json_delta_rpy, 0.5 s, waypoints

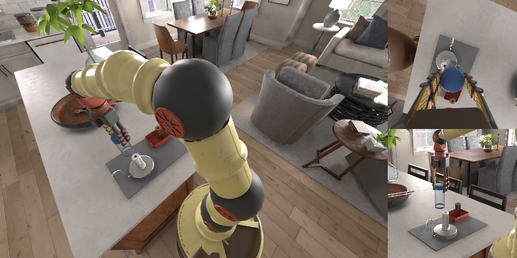R 536 82 301, 1 0 -100, 95 31 1, 56. Camera 29 137 834, 43 -47 -77, -73 -68 0

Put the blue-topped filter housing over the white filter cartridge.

{"arm": {"position": {"x": -32.6, "y": -12.6, "z": -11.5}, "rotation": {"roll": -0.2, "pitch": 0.2, "yaw": 8.4}, "grip": 0.35}}
